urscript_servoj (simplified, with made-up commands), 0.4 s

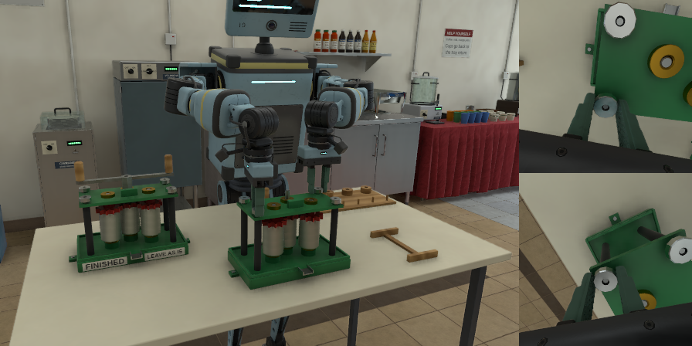R joints 100 27 -100 53 97 -83 127, 609 -273 192, 0 0 -100, -98 19 0, 28. L joints 98 -4 -96 55 -87 85 -125, 519 -52 191, 0 0 -100, -9 -100 0, 28. Torso joints 512. Base. Camera 1469 -644 540, -88 38 -27, 40 92 1
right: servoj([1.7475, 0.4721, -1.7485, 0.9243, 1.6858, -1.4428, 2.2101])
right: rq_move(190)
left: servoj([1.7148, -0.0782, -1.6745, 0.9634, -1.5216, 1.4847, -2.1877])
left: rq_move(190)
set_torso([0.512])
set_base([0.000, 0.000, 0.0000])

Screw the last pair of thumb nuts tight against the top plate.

right: servoj([1.7461, 0.4734, -1.7472, 0.9263, 1.6848, -1.4423, 2.2022])
right: rq_move(155)
left: servoj([1.7144, -0.0780, -1.6746, 0.9613, -1.5215, 1.4850, -2.1901])
left: rq_move(155)
